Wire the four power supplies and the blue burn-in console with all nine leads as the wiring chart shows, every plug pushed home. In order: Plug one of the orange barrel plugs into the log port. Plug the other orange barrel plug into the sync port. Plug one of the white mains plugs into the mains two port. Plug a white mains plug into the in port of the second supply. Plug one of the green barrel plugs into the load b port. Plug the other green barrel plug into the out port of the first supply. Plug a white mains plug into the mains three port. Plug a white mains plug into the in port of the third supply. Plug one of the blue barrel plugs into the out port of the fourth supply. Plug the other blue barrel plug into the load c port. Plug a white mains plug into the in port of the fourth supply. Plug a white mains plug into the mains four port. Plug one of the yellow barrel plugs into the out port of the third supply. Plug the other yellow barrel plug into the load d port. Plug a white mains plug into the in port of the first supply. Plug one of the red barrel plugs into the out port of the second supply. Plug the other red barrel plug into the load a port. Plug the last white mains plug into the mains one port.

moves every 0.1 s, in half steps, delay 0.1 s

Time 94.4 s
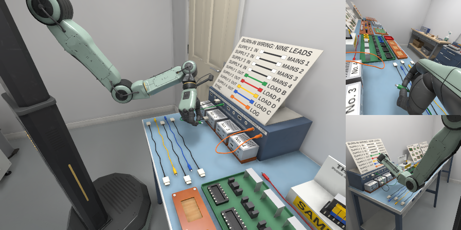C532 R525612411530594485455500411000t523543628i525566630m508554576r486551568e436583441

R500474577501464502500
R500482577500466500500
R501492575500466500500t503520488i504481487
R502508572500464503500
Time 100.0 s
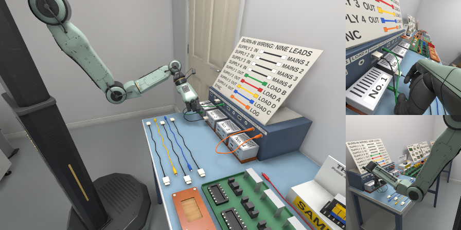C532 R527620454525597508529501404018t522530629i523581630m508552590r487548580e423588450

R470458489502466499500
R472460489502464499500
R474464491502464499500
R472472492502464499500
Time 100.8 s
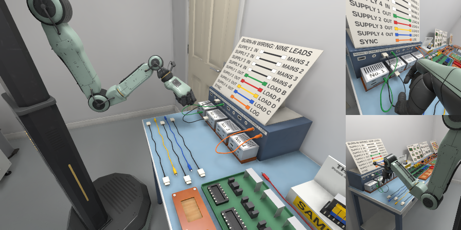C532 R514608451518596523575502433015t522532628i523581630m507552590r487548580e404594441

R475514495503464497500
R475514495503466500500
R476514494503466500500
R476518494503464500500
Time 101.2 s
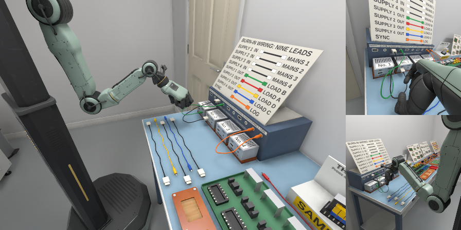C532 R508611450511595529590502456015t522532628i523581630m507552590r487548580e396595438

R478520495503464500500
R478522495503466500500
R479526494503466500500
R479528494503464500500
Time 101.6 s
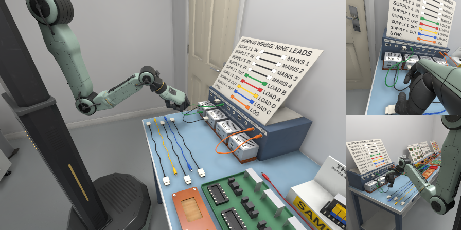C532 R502616449503595532598503483015t522532628i523581630m507552590r487548580e391596437

R480528496503464500500
R480528496503466500500
R480528496503466503500
R483528496503468503500
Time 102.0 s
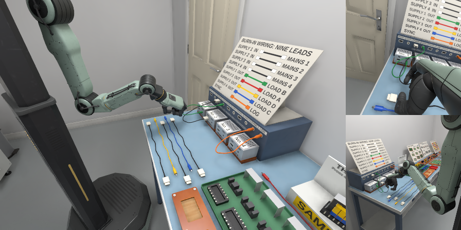C532 R497622448493594534599503511015t522532628i523581630m507552590r487548580e391596436

R486532496501474502500
R489534496501482502500
R493522498501490502500
hold
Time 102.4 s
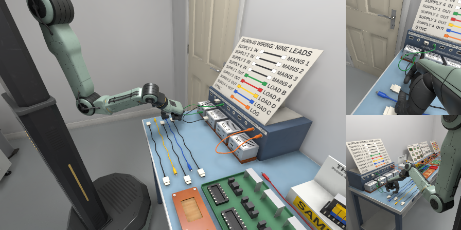C532 R494629447486593533596504528015t522532628i523581630m507552590r487548580e393596435

hold
R503510510499500498500
R506522519
R504530517
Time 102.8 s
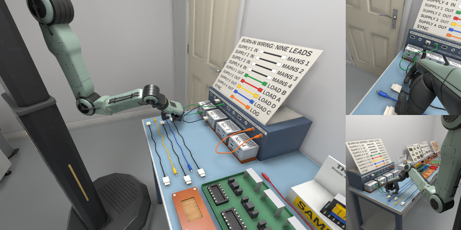C532 R495631449486594533596504529015t522532628i523581630m507552590r487548580e393596435

R503530513
R504526507
R501518502
R500510500
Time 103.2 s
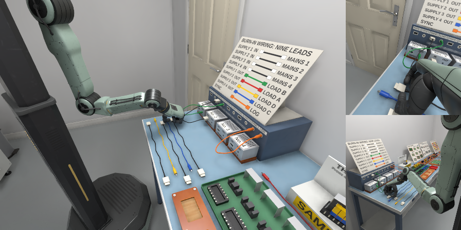C532 R496637451486594533596504529015t522532628i523581630m507552590r487548580e392596436

hold
hold
Rt500502500i500498500
R501504502i500497499m500500499
Rt500506498i501493498m500500497r500501497
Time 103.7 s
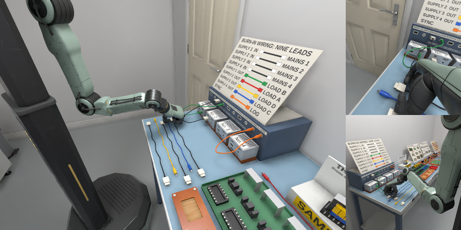C532 R496637451486594532596504529015t523532629i523580630m507552590r487548580e393596436

Rt501510496i502490496m501500496r500500496
Rt499499501i499502501m500500502r500500501
Ri499505502m500500503
Rt499499501i500499501
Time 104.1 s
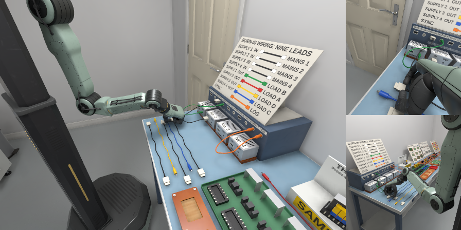C532 R496638451486594532596504529008t523537627i524575629m508552587r487548577e393596436

Rt500502499i501495499m500501499r500500499
Rt500503499m500500497r500500497
Rt500504499i501495499m500500497
R500498500t500505499m500500497r500501497
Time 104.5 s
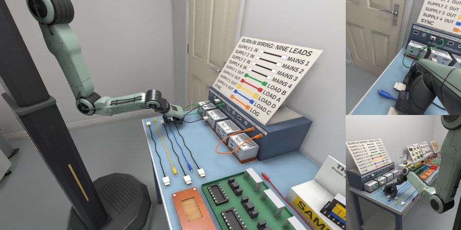C532 R496638451486594532596504529008t523536628i524575630m508552588r487548578e393596436

R502484499500502500500t500505498i501495498
R506466498500506500500t500506498i501493497m500500498
R516454494500516497500t501507498r500500499
R523452490500524497500i501492497
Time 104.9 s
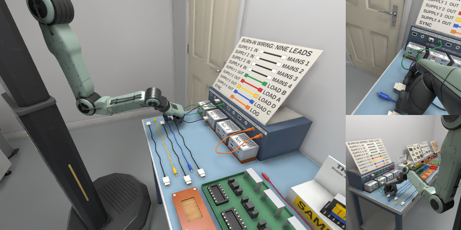C532 R497634451487594533596504527007t523537628i524574630m508552585r487549575e393596436

R529454488500530500500t500508497i501491496m500500499r500500499
R535456486500534500500t500509497i501490496
R537456484500536500500t501510496i502490495m500500499r500500499
R535454486499538498500
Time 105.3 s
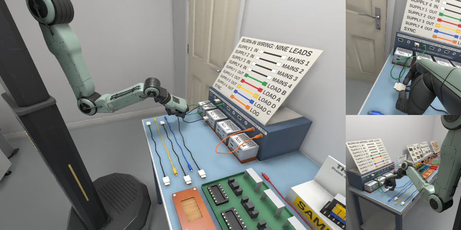C532 R503624448495594535600503505007t522537628i524574631m508552583r487549574e395595436

R535454486499538498500t501511495i502489494m500500499
R535456486500536497500t501512495i502488494r500501499
R539460485500536497500
R543466482500538500500t501513494i502487493m500500499
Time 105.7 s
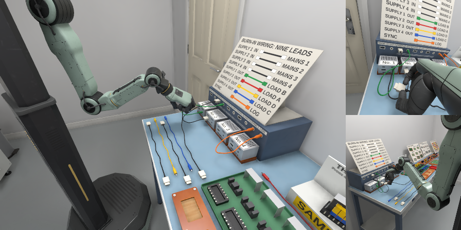C532 R512613445507594535597502476007t523537628i524574631m508552582r487550573e399595436

R547468481500538500500
R548474480499536498500t502514494i503486493m500501498r500500499
R550476478497536500500
R551476477497536500500t501515493i503485492r500500499
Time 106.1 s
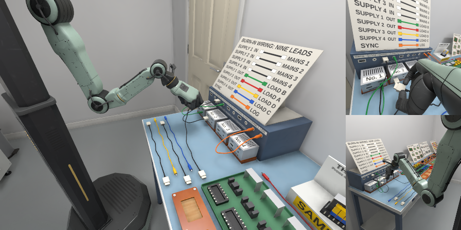C532 R523607440517593531586502449007t523537628i524574631m508553581r487550572e409593436

R551478477499538498500
R553480479499538498500t502516493i503484491m500500499r500500499
R551484480497536500500t502517492i503483490
R551492483497536500500
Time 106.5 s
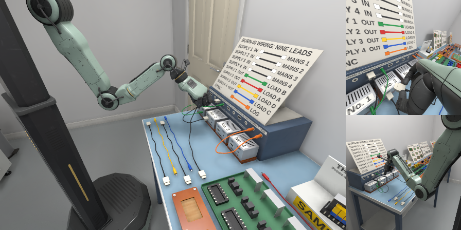C532 R535602435525594525567502426007t522537628i525574631m508553580r487550571e421590438

R551504485499538498500
R551514488499536498500t502519491i504482490m500500499r500501499
R549522492497532500500
R547528497497528500500t502520490i503480488m500500499
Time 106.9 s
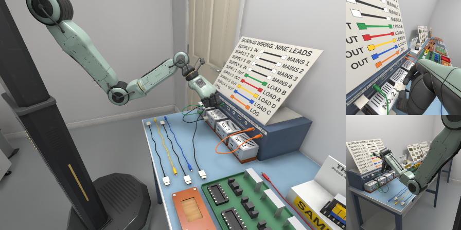C532 R546602431531594516544501410007t523538629i525574631m508553579r487550570e433584441

R541532502499520498500
R534532505500510500500
R517520504500504500500t503521489i502479487m500500499r500500499
hold
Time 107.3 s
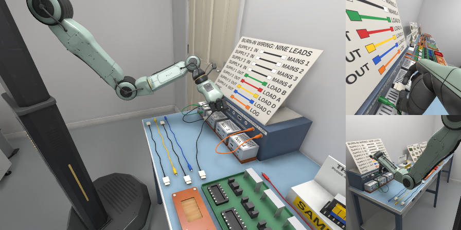C532 R556609431533594510529500404006t522538629i526574631m508553578r487551570e442579443

Rt504522488i503478486r500500499
R500498500
Rt503523487i504477485m500501499r500500499
hold
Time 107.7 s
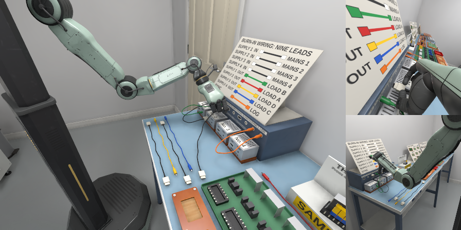C532 R556610431533594510529500404006t523538629i526574631m508553577r487551569e442579443

hold
R501496486
R504494468
R510494450
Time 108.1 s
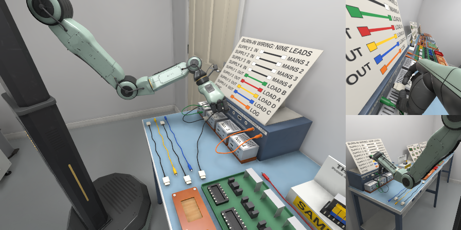C532 R557610430533594510529500404007t523538629i526574631m508554576r487551568e442579443

R512500440502498499500
R506524458
R501548483
R499550498
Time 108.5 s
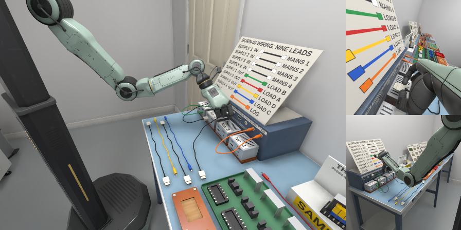C532 R559611419533594511530501405007t523538629i526574631m508554576r487551568e443579438

R498536501
R498520501
hold
Rt504523488i503476485m500500499r500501499
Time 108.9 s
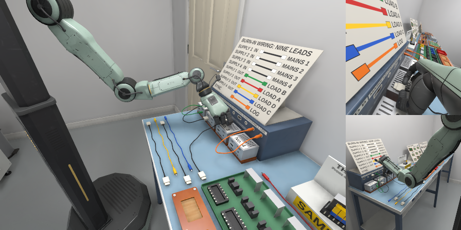C532 R559619418534594511530500405007t523538629i526574631m508554576r487551568e442580438

hold
hold
Rt503521489i505479487
Rt501510496i502490495
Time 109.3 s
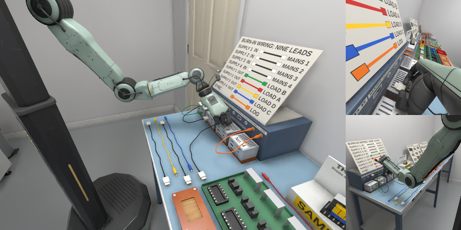C532 R559619418534594511530500404007t524538629i524574631m508554576r487552567e441580438

Rt499500500i500500501
Rt499499500i500501500
hold
Rt500499500i500501500
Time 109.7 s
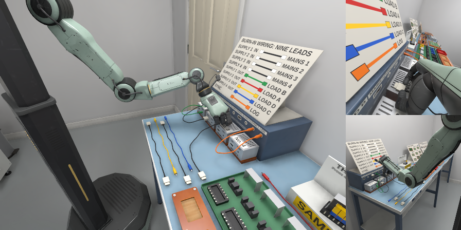C532 R559619418534594511530500404008t524537629i523575632m508554576r487552567e441580438

Rt500498500i500502500
Rt500493500i499507500m500499502r500499502
Rt499491501i499507499m500499507r500498506
Rt499496500i500504499r500499506
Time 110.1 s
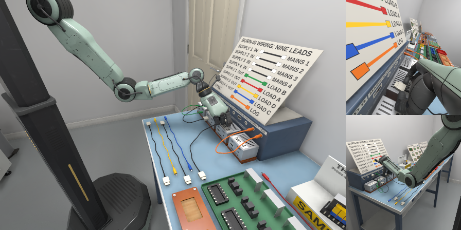C532 R559620418534594511530500404016t524532629i523580632m508554577r487551568e441580438

Rt499501499i500500499m500500507r500499507
R500498500m500500507r500499506
Rm500499506r500498505
Rr500499503
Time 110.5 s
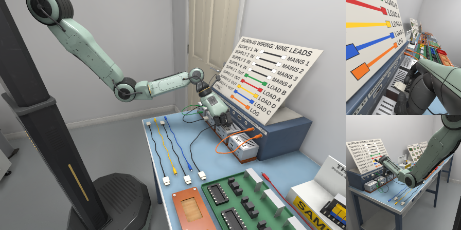C532 R559619418534594511530500404017t522531628i523582630m508553587r487549577e441580438

R500502500503500500500
R500504500504500502500m500500501
R500506500504500502500
R500504500503500500500
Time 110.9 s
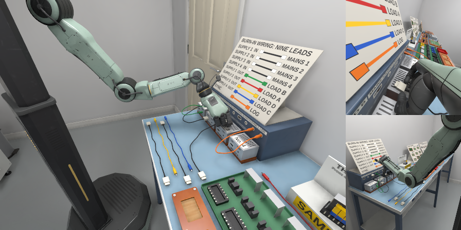C532 R559620419533594513530503405017t522531628i523582630m508552589r487549579e442580438

hold
hold
Rt500502500i500498500
Rt500505500i501495500
hold
